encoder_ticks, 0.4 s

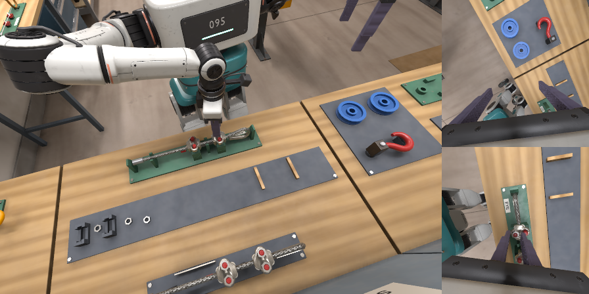R joints 119 31 -110 125 -71 73 22, 327 -97 97, 0 0 -100, 90 -43 0, 29. L joints 144 66 -105 110 -56 115 -70, 326 327 300, 0 0 -100, 88 -47 0, 128. Torso joints 340. Base. Camera 683 -216 646, -46 16 -87, 42 91 -5
3401,2400,799,3472,1237,2882,2301,29,3691,2801,854,3299,1410,3355,1256,128,340,0,0,2048

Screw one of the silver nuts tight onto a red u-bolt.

3347,2411,843,3475,1199,2920,1775,29,3691,2802,853,3300,1409,3355,1256,128,341,0,0,2048
